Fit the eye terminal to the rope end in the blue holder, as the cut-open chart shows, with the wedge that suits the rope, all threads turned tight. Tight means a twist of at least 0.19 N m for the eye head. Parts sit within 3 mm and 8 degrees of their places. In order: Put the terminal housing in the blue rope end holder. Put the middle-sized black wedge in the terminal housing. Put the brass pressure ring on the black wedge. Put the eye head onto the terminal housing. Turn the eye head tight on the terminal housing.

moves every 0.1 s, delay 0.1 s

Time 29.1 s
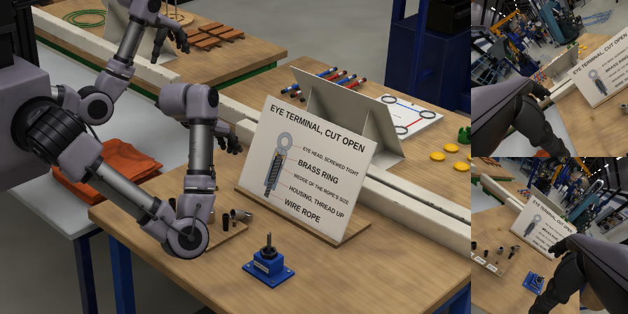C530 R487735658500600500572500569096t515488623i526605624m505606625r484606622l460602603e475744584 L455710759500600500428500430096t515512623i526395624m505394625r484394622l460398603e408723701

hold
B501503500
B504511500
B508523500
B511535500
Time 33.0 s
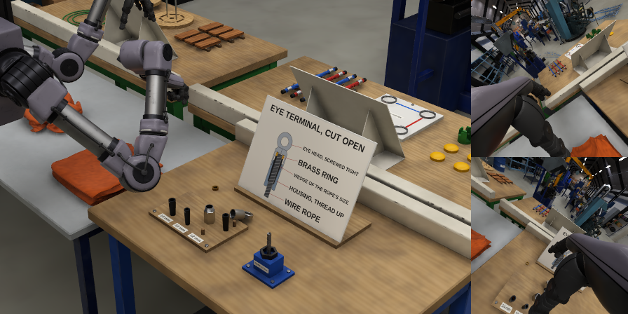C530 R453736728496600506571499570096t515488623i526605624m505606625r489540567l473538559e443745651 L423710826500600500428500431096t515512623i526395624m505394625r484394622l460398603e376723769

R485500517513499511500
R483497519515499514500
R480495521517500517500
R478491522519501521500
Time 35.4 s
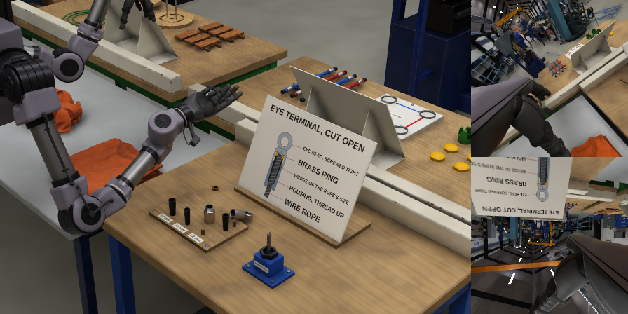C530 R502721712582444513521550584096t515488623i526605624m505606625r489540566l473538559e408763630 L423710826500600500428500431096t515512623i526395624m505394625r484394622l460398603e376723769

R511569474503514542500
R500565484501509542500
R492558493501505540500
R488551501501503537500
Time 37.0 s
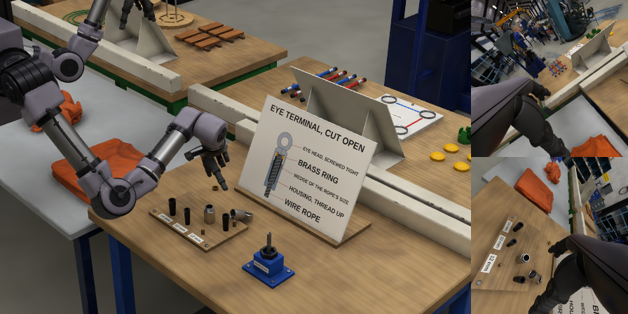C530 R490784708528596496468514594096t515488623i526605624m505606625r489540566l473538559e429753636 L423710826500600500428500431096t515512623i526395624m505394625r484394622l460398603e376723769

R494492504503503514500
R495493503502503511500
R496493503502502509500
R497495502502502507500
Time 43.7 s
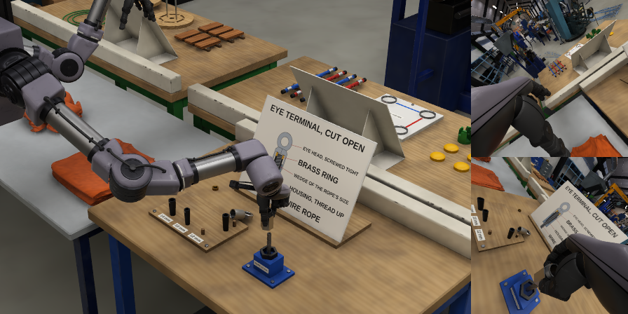C530 R524787663499600500527500596024t515525624i522564625m505565625r488542556l472540551e443729621 L423710826500600500428500431096t515512623i526395624m505394625r484394622l460398603e376723769

R501502499
R500500500499500499500
hold
hold
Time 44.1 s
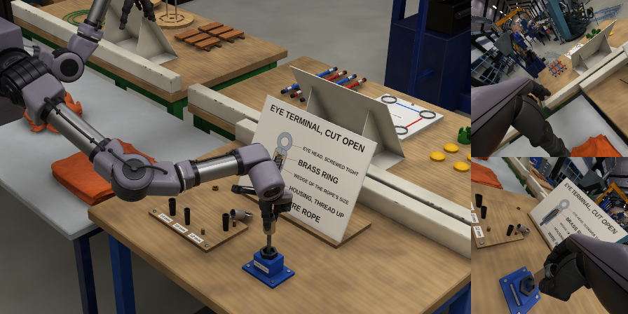C530 R525789662500600500527500596024t515525624i522564625m505565625r488542556l472540551e443730622 L423710826500600500428500431096t515512623i526395624m505394625r484394622l460398603e376723769

R501500501499500501500
R501501502498500501500
R500503503
R500506502499500500500
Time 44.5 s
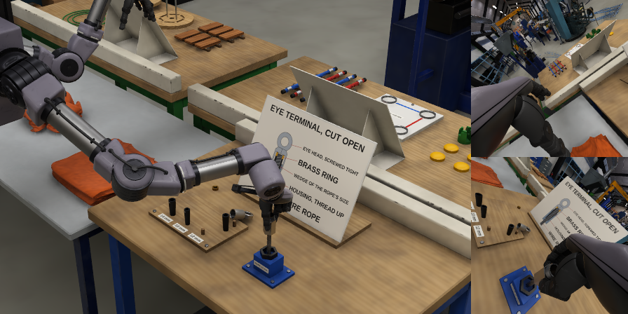C530 R526789662499600498527502596024t515525624i522564625m505565625r488542556l472540551e443730623 L423710826500600500428500431096t515512623i526395624m505394625r484394622l460398603e376723769

R500508500
R501508500
R501510500
R500513500
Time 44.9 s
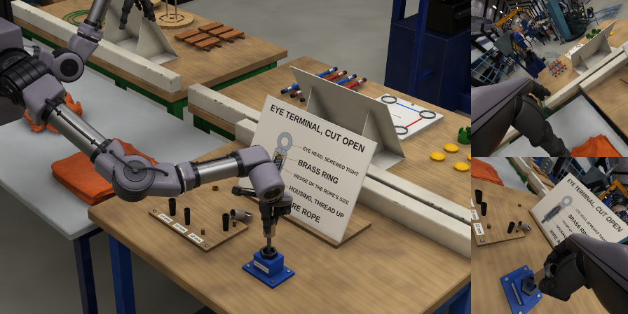C530 R526792662499600498527503596024t515525624i522564625m505565625r488542556l472540551e443732625 L423710826500600500428500431096t515512623i526395624m505394625r484394622l460398603e376723769

R500516500
R500518500
R500518501
R500516500
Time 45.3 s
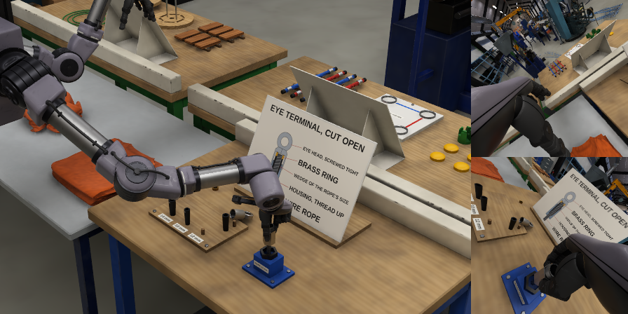C530 R525799662499600498527503596024t515525624i522564625m505565625r488542556l472540551e444735629 L423710826500600500428500431096t515512623i526395624m505394625r484394622l460398603e376723769

R501513500
R500510500
R500508501
R500509500
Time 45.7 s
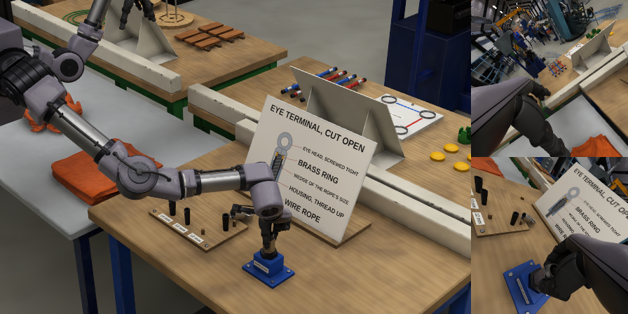C530 R525805662499600498527503596024t515525624i522564625m505565625r488542556l472540551e444737633 L423710826500600500428500431096t515512623i526395624m505394625r484394622l460398603e376723769

R501508500
R501506500
hold
R500501500
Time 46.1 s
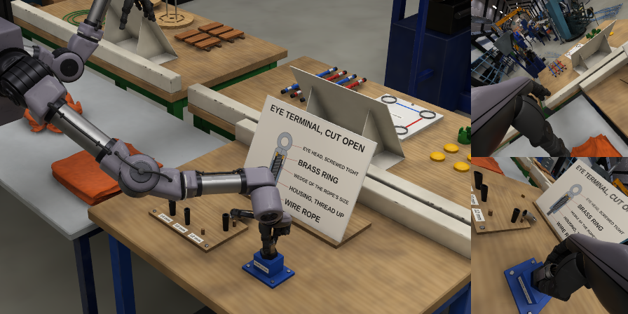C530 R526808662499600498527503596024t515525624i522564625m505565625r488542556l472540551e445737636 L423710826500600500428500431096t515512623i526395624m505394625r484394622l460398603e376723769

hold
hold
R500499500
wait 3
R500500500t503516496i499492498m500493498
Rt500503500i500499500m500499500
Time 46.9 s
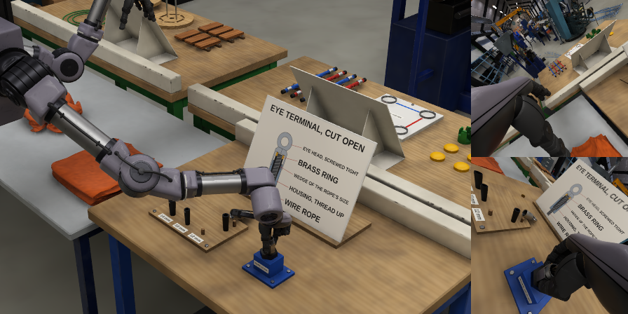C530 R525808662499600498527503596024t515525624i522564625m505565625r488542556l472540551e445737636 L423710826500600500428500431096t515512623i526395624m505394625r484394622l460398603e376723769

R500493500t500499500i500501500m500501500
R500485500
R501476500t500500499i500501500m500501500
R500471500
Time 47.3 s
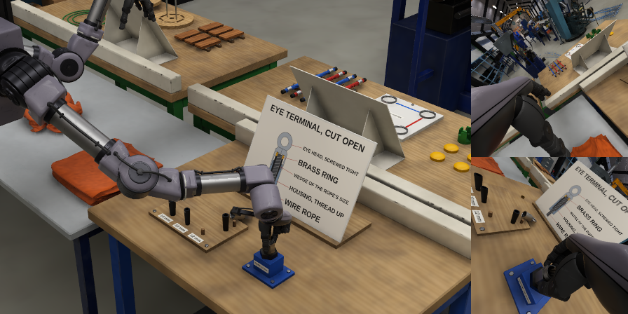C530 R525805662499600497527503596029t515523625i522566626m505566625r488542556l472540551e444737634 L423710826500600500428500431096t515512623i526395624m505394625r484394622l460398603e376723769

R499472502t500497500i500505500m500505500r500500501l500500501
R497478504t500494501i501509500m500508500r500499505l500499504
R492485512501499501500m500508500r500499505l501498505
R486490521501498500500t500497500r500499505l500498505
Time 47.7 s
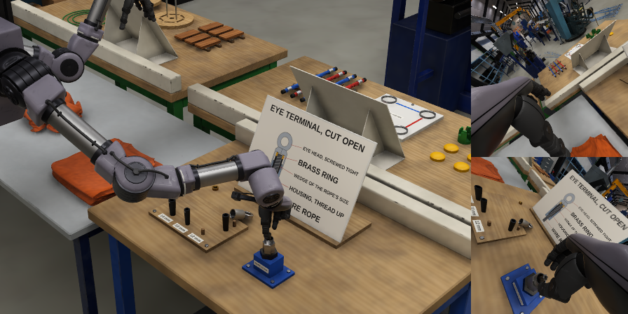C530 R525795663499600497527503596036t515520624i523571626m505571625r488542558l472539552e443734626 L423710826500600500428500431096t515512623i526395624m505394625r484394622l460398603e376723769

R479496531500497500500r500499505l500499504
R474500537500496500500r500499504l500500503
R471504542501496500500r500499503l500500502
R471508543501495500500
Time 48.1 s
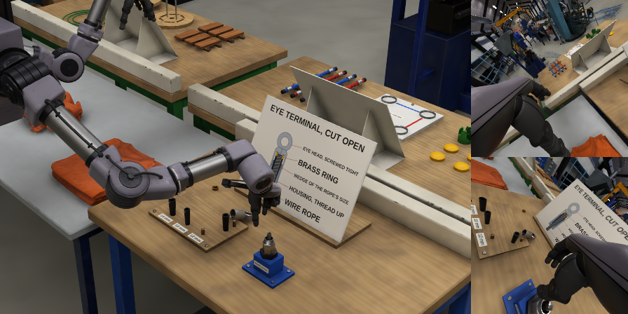C530 R517792675500600497523503597043t515518624i523575626m505575625r489540565l473537558e439736623 L423710826500600500428500431096t515512623i526395624m505394625r484394622l460398603e376723769

R471512543501495500500l500500501
R472515543501495500500
R474519539501495500500
R475522538501496500500
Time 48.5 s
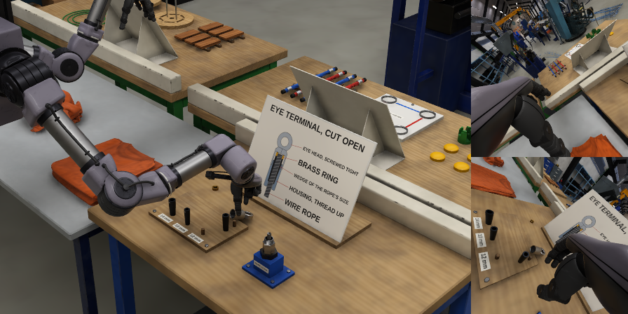C530 R505797693500600498517502599043t515518624i523575626m505575625r489540566l473537559e433746629 L423710826500600500428500431096t515512623i526395624m505394625r484394622l460398603e376723769

R480525530501497500500
R486526521501497500500
R493523511500498500500
R497517505
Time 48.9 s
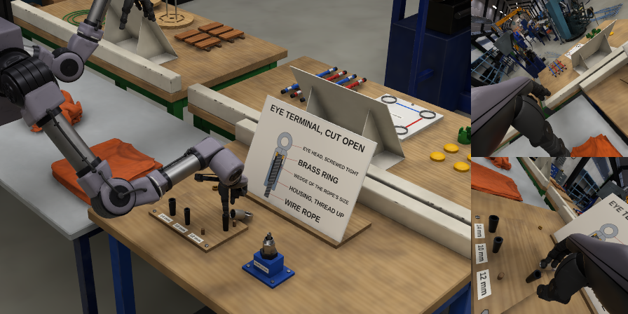C530 R496807705500600500512500599043t515518624i523575626m505575625r489540566l473537560e427756640 L423710826500600500428500431096t515512623i526395624m505394625r484394622l460398603e376723769

R499509501
hold
hold
hold
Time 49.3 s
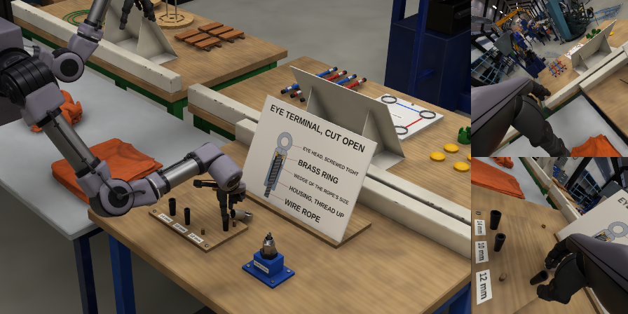C530 R495811707500600499511501599043t515518624i523575626m505575625r489540566l473537560e426758643 L423710826500600500428500431096t515512623i526395624m505394625r484394622l460398603e376723769

R500504500t500502500i500497500m500498500
R500509500t500505500i499494500m500495500
R500511500i499494500m500495500
R500509500t500505500i499494500m500495500
R500505500t500504500i499494500m500495500
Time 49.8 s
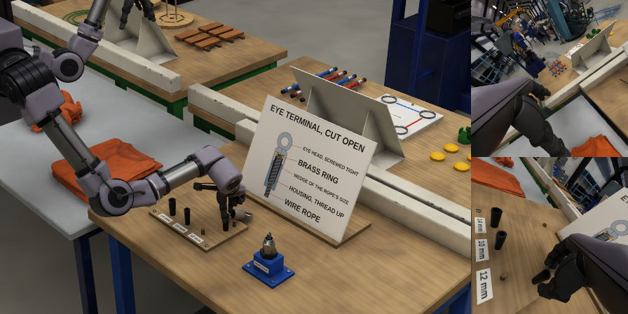C530 R495814707500600499511501599034t515521624i523570626m505571625r489540566l473537560e425758644 L423710826500600500428500431096t515512623i526395624m505394625r484394622l460398603e376723769

Rt500504500i499493500m500495500
Rt500504500i499493500m500495500
Rt500505500i499493500m500494500
Rt500505500i499493500m500494500
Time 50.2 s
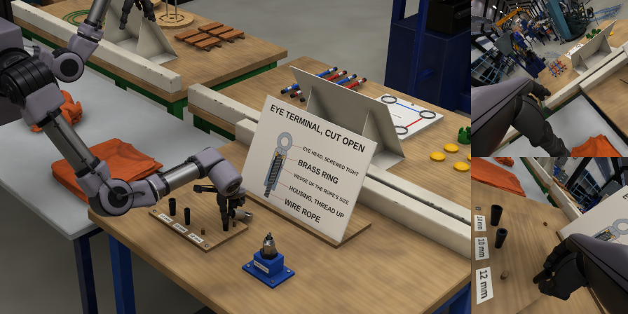C530 R495815707500600499511501599023t515526624i522562626m505565626r489540566l473537560e425759644 L423710826500600500428500431096t515512623i526395624m505394625r484394622l460398603e376723769

Rt500505500i499493499m500494500
Rt500499500i500498499m500494500
Rm500494500
Rt500500499m500494499
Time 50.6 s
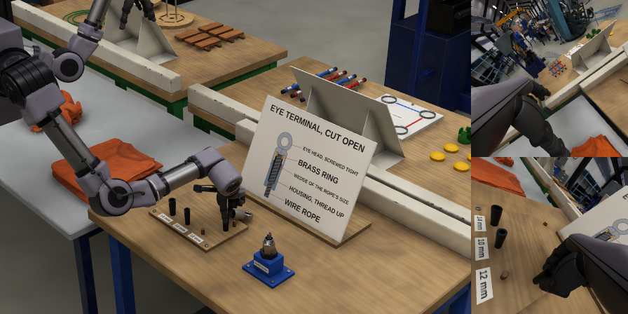C530 R495815707500600499511500599015t515528625i521558626m505558626r489540566l473537560e425759644 L423710826500600500428500431096t515512623i526395624m505394625r484394622l460398603e376723769

Rt500507499i500496499m500499499
R500495500t501514497i499494498m500498498r500501498l500500498
R500488499t501517496i499492498m500496497r500500497
R502479498i499492497m500494497r500500497l500500497
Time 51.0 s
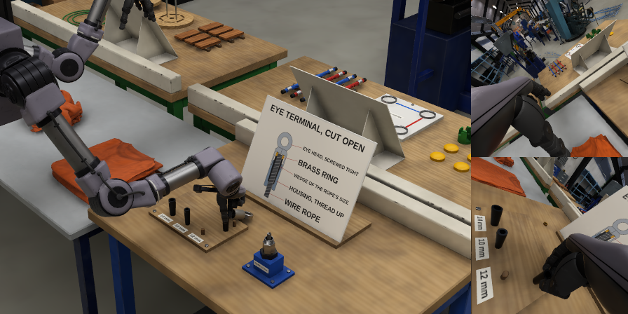C530 R495815707500600499511501599014t515528625i521557626m505556626r489540565l473537559e425758644 L423710826500600500428500431096t515512623i526395624m505394625r484394622l460398603e376723769

R504473496500501500500i499491497r500500497
R507467490501502500500t502515496i499490497m500493497r500500497l500500498
R512463482500503500500t502517495i499490496m500492496r500500497l500500498
R518462473500504501500t503519495i499489496m500491496r500500497l500500498
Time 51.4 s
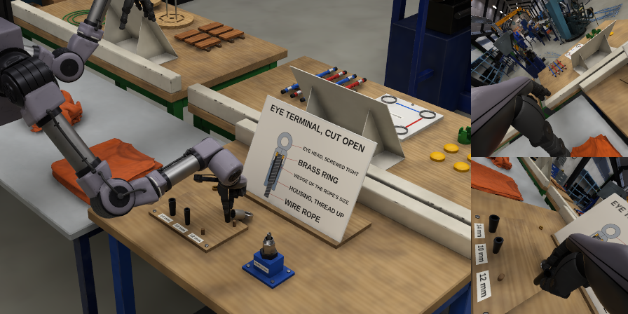C530 R497804705500600500512500599012t514529625i521557626m505556625r489540561l473537556e427755638 L423710826500600500428500431096t515512623i526395624m505394625r484394622l460398603e376723769

R522465468500504501500t503519494r500501497l500500498
R525469463500504500500m500492496l500501498
R526474461500504500500t502519494r500501498l500501498
R527479459501505500500
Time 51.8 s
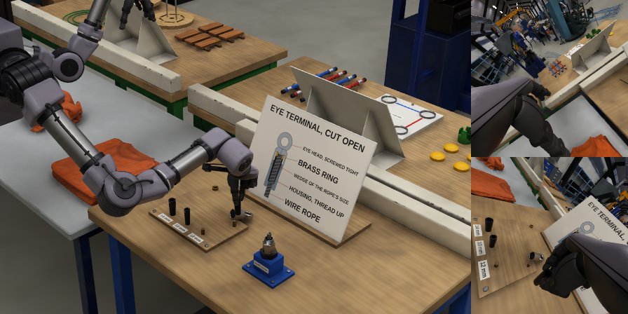C530 R505790692500600499518501598012t515530625i521557626m505555625r488541558l473538553e435742625 L423710826500600500428500431096t515512623i526395624m505394625r484394622l460398603e376723769

R528482458500505500500
R528486457500504500500r500502499l500501499
R527491461500503500500
R523497466500503500500
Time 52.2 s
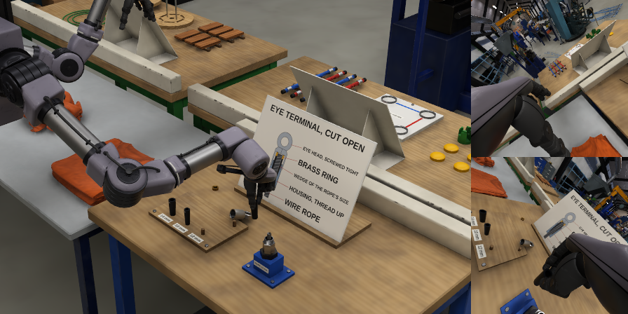C530 R517782675500600500524500597012t515530625i521557626m505555625r488542556l473539552e440729617 L423710826500600500428500431096t515512623i526395624m505394625r484394622l460398603e376723769

R518501473
R512506481500501500500
R507508489
R503506496499501500500
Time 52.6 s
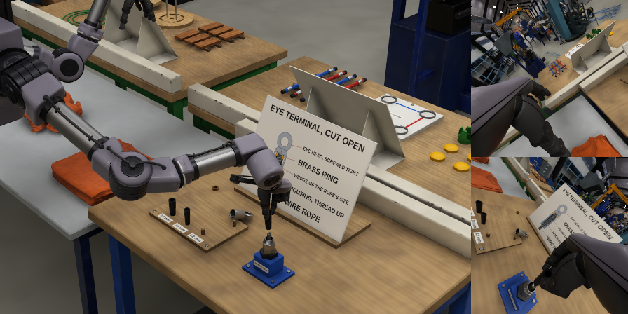C530 R525782663500600500527500596012t515530625i521557626m505555625r488543556l472539551e443727619 L423710826500600500428500431096t515512623i526395624m505394625r484394622l460398603e376723769

hold
hold
hold
R500500500500500501500
